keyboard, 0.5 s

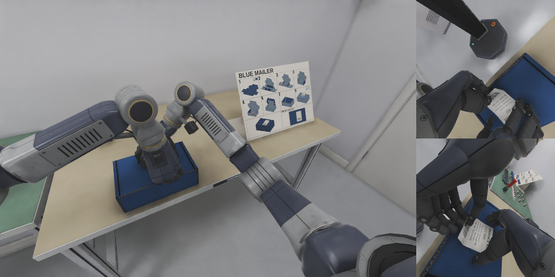R -157 411 400, -3 100 1, -93 -2 -37, 90, tips 15 -6 124, 21 99 125, 4 99 125, -12 100 122, -27 99 105. L -131 391 343, -7 78 62, -32 -61 73, 0, tips 16 -41 123, 21 -52 124, 6 -51 122, -12 -60 121, -27 -64 109. Base. Camera 1363, 0 62 78, 100 0 0

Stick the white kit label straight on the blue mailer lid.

R> middle -1 1 -1 L> a3 r21 w7 i2 j1
